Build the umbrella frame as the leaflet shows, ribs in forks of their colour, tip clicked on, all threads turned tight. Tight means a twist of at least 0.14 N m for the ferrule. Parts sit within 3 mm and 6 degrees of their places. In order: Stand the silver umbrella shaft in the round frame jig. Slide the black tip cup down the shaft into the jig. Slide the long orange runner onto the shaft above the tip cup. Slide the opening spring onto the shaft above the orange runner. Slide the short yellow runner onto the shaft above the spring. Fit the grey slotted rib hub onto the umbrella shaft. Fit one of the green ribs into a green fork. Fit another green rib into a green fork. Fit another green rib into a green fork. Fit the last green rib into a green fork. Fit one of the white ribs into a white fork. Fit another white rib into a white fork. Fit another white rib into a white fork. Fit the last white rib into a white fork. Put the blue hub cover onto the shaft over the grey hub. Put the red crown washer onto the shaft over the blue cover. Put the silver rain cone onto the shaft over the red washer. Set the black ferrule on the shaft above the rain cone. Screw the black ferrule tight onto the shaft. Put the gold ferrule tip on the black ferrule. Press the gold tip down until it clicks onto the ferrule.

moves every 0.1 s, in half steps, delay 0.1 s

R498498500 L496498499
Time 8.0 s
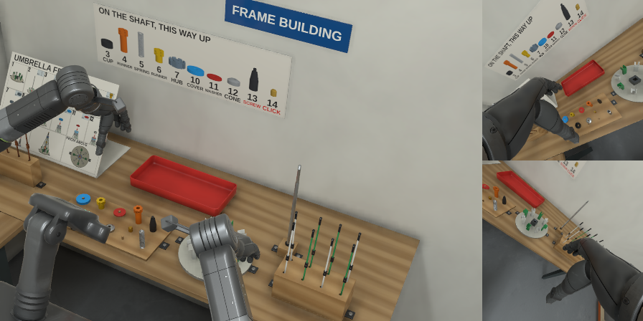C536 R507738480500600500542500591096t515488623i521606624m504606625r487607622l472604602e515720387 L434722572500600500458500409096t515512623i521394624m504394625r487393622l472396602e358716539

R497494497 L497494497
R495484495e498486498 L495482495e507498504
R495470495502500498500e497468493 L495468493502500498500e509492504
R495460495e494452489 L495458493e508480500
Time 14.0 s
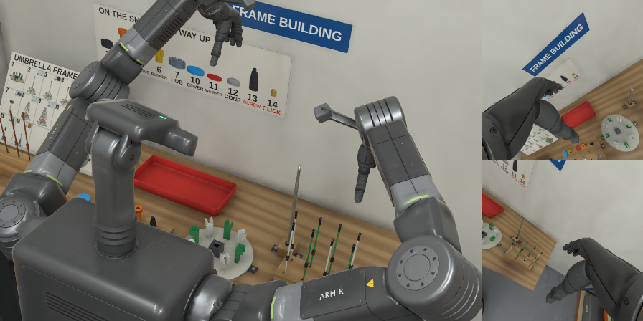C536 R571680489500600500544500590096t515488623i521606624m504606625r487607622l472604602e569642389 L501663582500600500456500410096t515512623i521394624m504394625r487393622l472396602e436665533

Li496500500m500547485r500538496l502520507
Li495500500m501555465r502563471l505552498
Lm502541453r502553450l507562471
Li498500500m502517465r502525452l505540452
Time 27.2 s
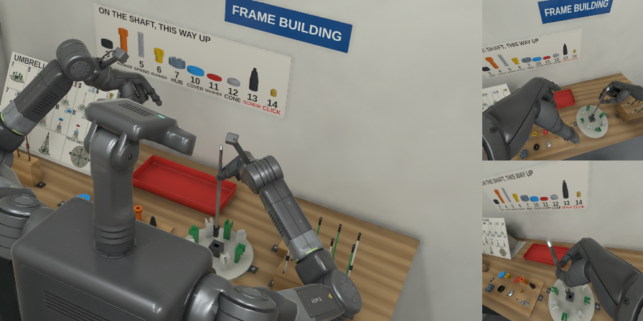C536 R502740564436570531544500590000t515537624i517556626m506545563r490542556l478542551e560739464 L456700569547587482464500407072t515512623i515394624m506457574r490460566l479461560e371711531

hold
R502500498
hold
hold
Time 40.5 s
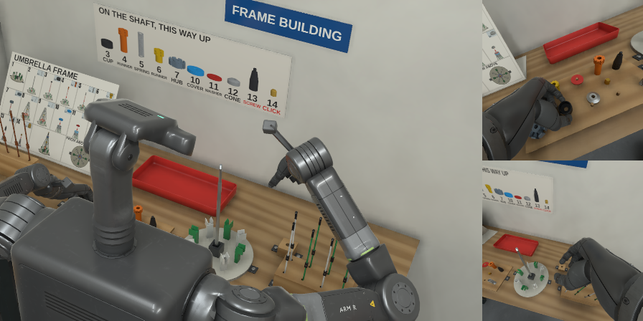C536 R533715531458587526552500586011t515529625i516566626m507544574r490540566l479539560e581721449 L409804590532593484456500410017t515475625i515431626m506457575r490460566l478461560e358738506

Lt500496499i500504499r500500499l500500499
Lt501492498i501509498m500500498r500500498l501500498
Lt501488496i502512496m500500497r500500497l501500497
Li502512497m500500497r500500497
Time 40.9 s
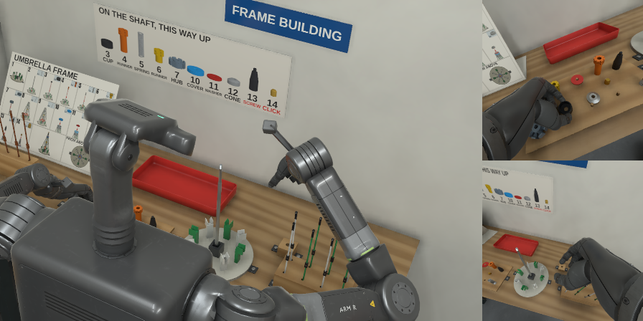C536 R533715531458587526552500586011t515529625i516566626m507544574r490540566l479539560e581721449 L409804590532593484456500410015t515474625i515432626m506457573r490460565l479461559e358738506

Lt500487497i501513497m500500497r500500497l501500497
Lt501487497m500500497r500500497
Lm500500497r500500497l500500498
R503498497 Lm500500497r500500497l500500498
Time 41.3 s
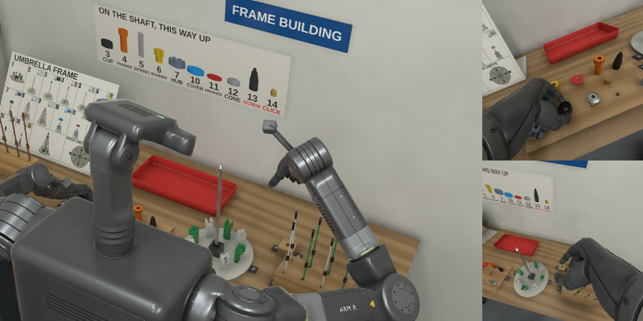C536 R533715531458587526552500586011t515529625i516566626m507544574r490540566l479539560e581721449 L409804590532593484456500410014t515473624i515432626m506456570r490460561l479461555e358738506

hold
Lm500500497r500499497l500499498
L502490498
L502480498m500500497l500499498
L505464497
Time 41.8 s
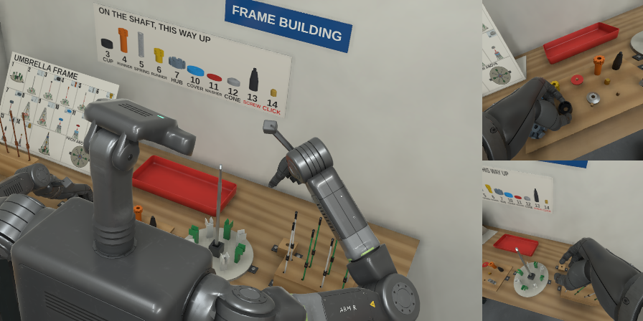C536 R533715531458587526552500586011t515529625i516566626m507544574r490540566l479539560e581721449 L409803590532593484456500410014t515473624i515432626m506456566r490459558l479460553e357738506

L511452494500498502500m500499498r499499499l500499499
L527442489
L546436485
L564430479t500487497r500498499
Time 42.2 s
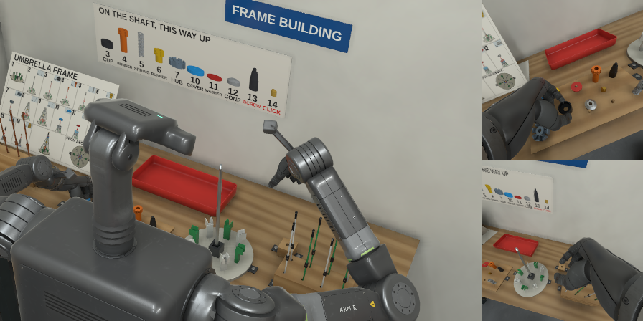C536 R533714531458587526552500586011t515529625i516566626m507544574r490540566l479539560e581721449 L412794590532594484457499410015t515473624i515432626m506456563r490459557l478459551e354733507

L577428476
L581428474
L583428475
L584428473
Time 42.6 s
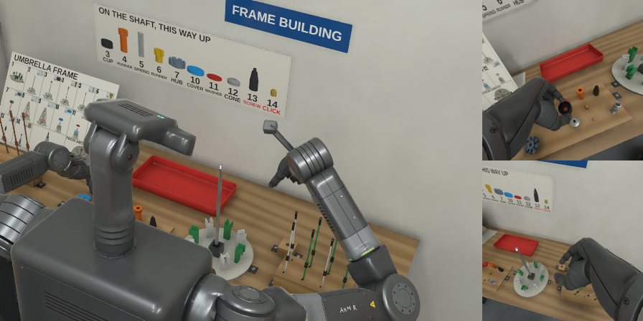C536 R533715531458587526552500586011t515529625i516566626m507544574r490540566l479539560e581721449 L427780585531594484457500410015t514473624i515432626m506455563r490457556l478459551e353729509

L585426473500500498500
L583426475
L584426473
L584428473
